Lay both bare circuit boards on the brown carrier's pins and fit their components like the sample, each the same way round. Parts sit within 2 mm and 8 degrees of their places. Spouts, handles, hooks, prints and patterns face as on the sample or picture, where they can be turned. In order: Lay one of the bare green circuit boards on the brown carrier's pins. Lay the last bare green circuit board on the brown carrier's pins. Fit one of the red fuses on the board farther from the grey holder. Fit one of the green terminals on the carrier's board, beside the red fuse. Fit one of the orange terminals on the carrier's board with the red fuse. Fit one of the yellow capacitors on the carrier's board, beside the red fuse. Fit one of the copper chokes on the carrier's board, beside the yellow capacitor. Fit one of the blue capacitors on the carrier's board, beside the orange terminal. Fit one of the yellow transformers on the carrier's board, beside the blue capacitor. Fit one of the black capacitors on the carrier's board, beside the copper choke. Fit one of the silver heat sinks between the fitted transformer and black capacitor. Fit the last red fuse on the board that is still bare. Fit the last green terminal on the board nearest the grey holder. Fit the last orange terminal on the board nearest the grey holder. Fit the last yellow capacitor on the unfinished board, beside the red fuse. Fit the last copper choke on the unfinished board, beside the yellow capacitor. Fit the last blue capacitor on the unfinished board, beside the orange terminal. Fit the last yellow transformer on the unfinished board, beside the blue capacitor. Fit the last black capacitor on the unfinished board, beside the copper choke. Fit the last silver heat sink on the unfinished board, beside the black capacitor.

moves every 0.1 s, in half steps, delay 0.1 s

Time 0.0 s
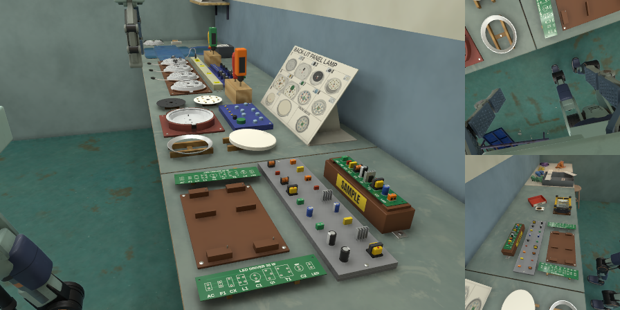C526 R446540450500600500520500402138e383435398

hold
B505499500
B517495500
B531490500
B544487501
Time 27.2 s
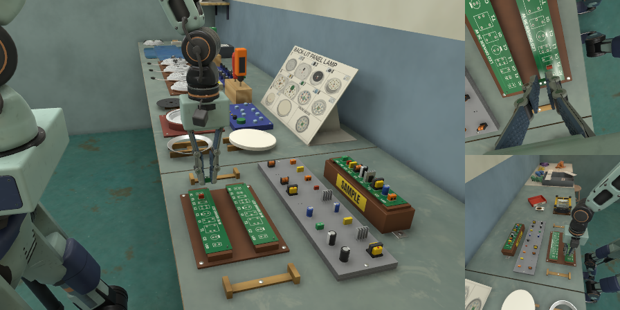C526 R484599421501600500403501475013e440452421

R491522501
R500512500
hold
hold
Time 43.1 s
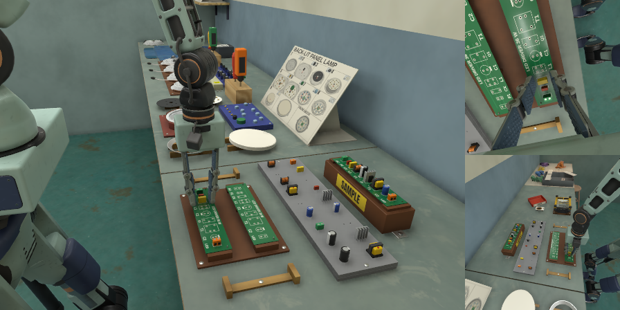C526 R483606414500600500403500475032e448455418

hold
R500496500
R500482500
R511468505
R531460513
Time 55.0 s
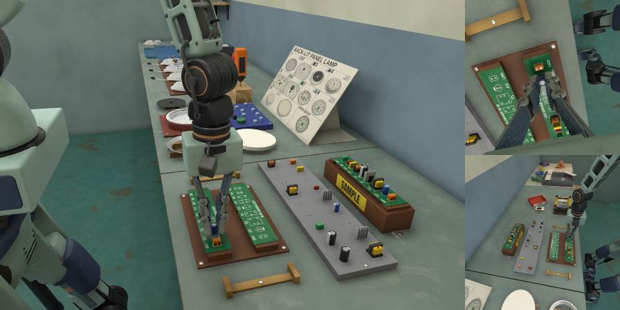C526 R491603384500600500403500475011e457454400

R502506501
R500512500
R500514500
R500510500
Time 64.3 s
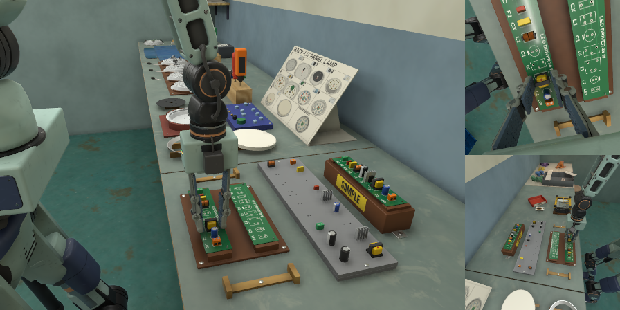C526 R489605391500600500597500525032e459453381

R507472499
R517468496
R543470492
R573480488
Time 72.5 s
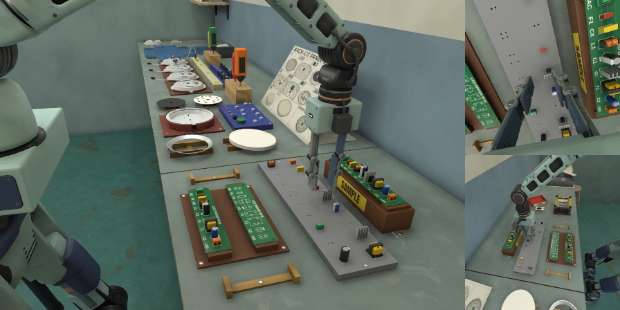C526 R551599419499600500597501525036e482482392

hold
hold
hold
R500516500
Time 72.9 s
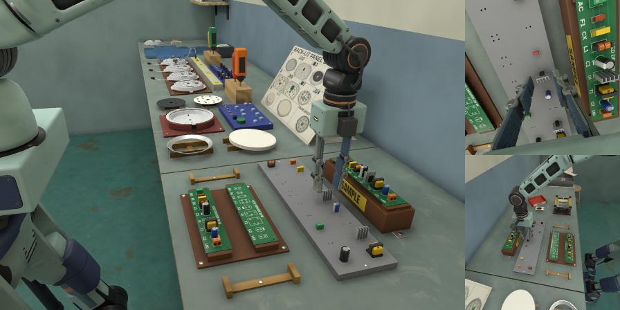C526 R553600419500600500597500525036e483484393

R500530500
R500532500
R500520500
R500510500
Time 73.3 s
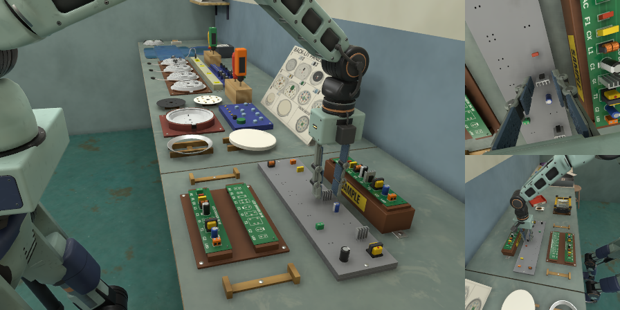C526 R553605419500600500597500525036e484487393

hold
hold
R500500500502500501479
hold
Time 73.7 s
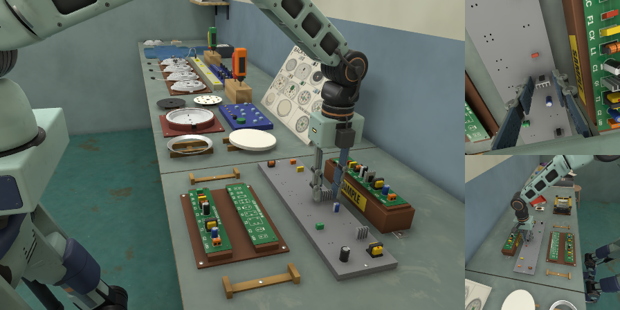C526 R553607419501600500597499525036e484488393

R500500500500500500500
hold
hold
R501500498500500500492
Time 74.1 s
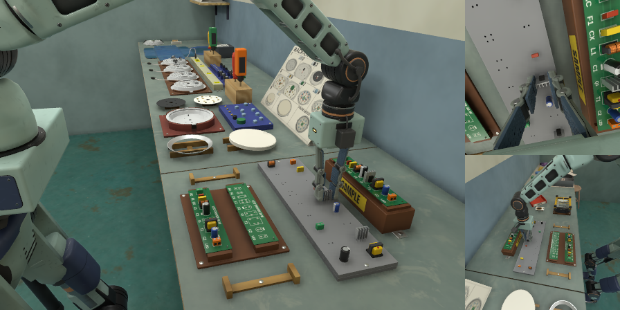C526 R553606419500600501597500525022e484488393

hold
R500500500
hold
hold
R500486500
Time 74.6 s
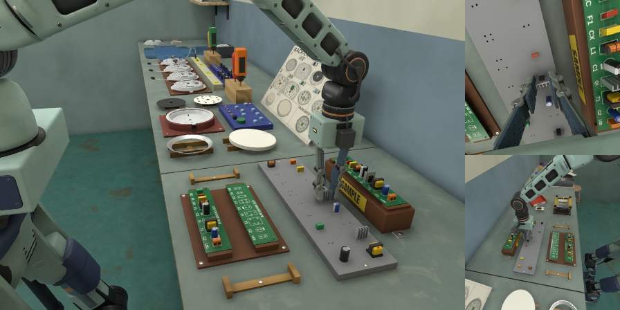C526 R553606419500600501597500525022e484488393

R496472498
R483460495500504500500
R469456491500514500500
R456462486499532502500
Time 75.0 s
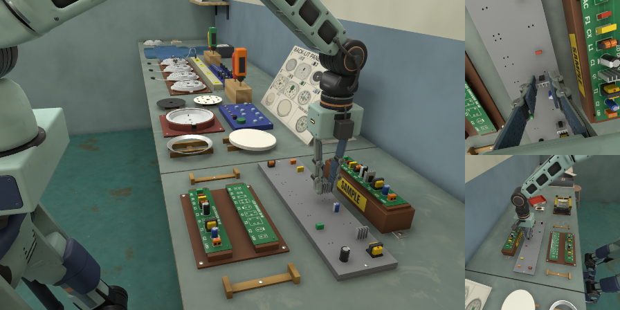C526 R551600418501600501597499522022e482483392

R445474481499554502500
R441484481499576502500
R438488482499592502500
R441494481499600502500
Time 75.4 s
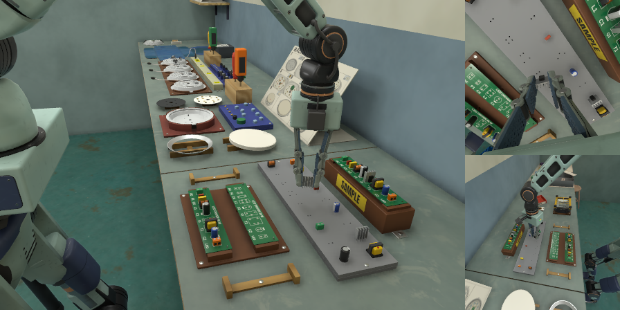C526 R539595415501600500597499476022e475470393

R439496480500602500500
R439498480500604500500
R439500480501604503500
R439500480501602503500
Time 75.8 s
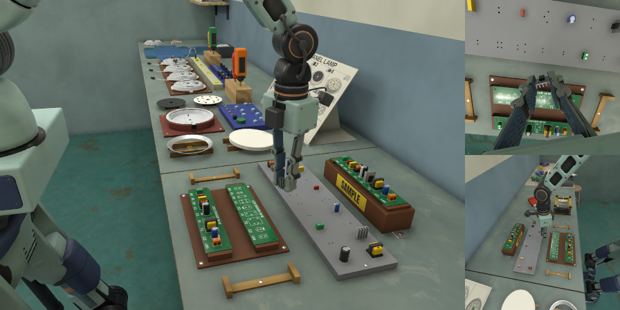C526 R526594410501600500553500415022e466461397

R441500481499602502500e462476532
R441500481499602502500e463480534
R438500482499604502500e464480528
R439500480500602500500
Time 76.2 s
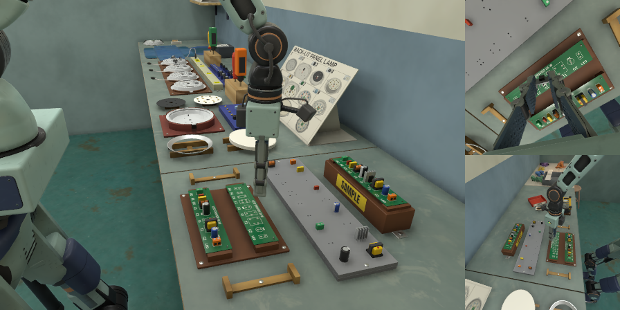C526 R513594406500600500478501402022e458456403

R439502480499602502500
R439502480499600502500
R441502481499592502500
R439506480499572502500
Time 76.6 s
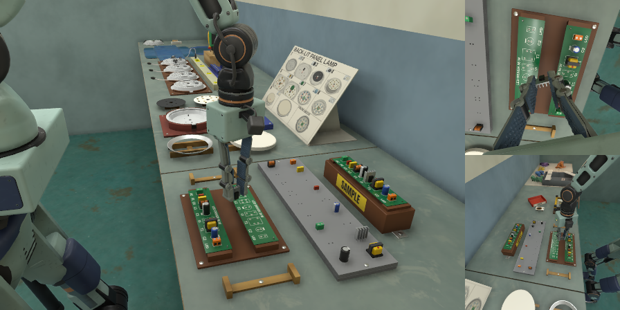C526 R500594401500600500417500444022e451452407

R443514482500550500500
R455526487500528500500
R471534492499512502500
R487532494
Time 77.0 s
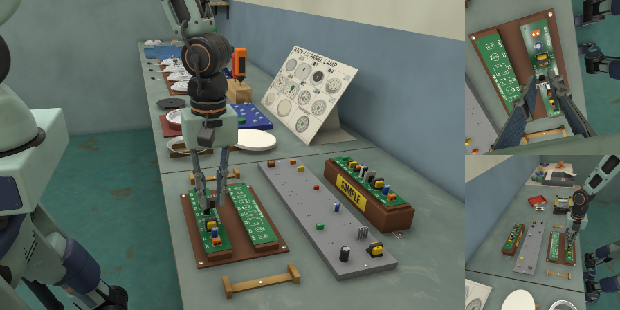C526 R489598398501600500403501475022e448450408

R496524498
R498512499
hold
hold
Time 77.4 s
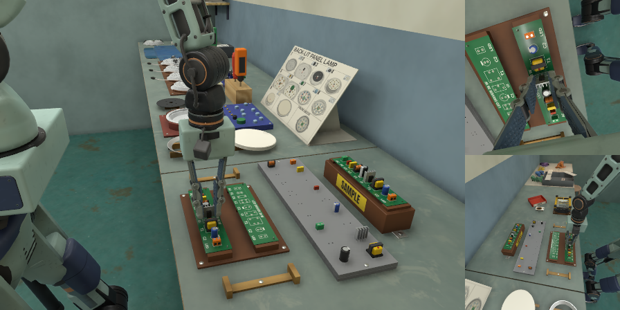C526 R488603397500600500403500475022e452453407

hold
R502504501
R502506501
R502512501
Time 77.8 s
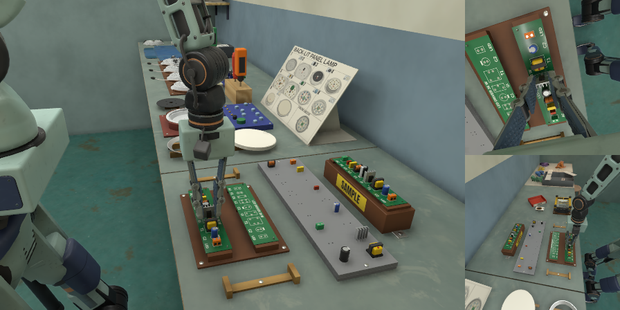C526 R488603397500600500403500475022e452453407

R500514500
R500510500
hold
hold
R500502500500500500510
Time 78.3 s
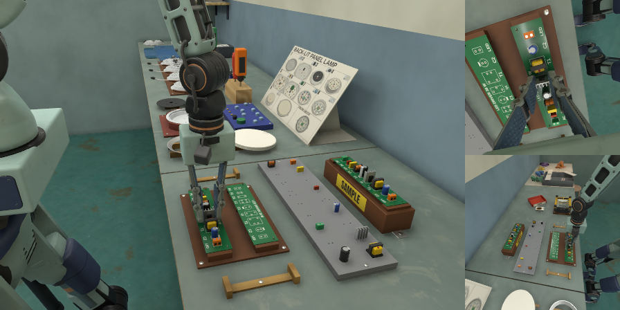C526 R488605397500600500403500475022e454454407

R500502500500500500509
hold
hold
R500492500
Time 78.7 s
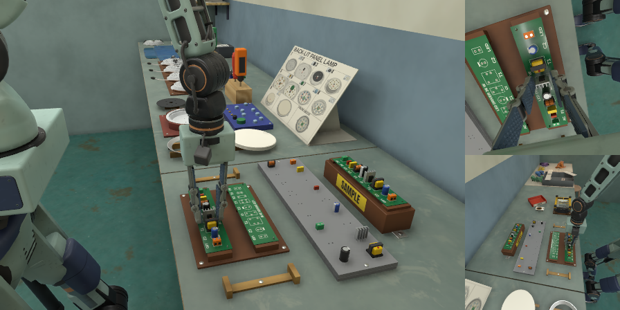C526 R488605397500600500403500475031e454454407

R500480500
R505472504
R514468508
R536472518
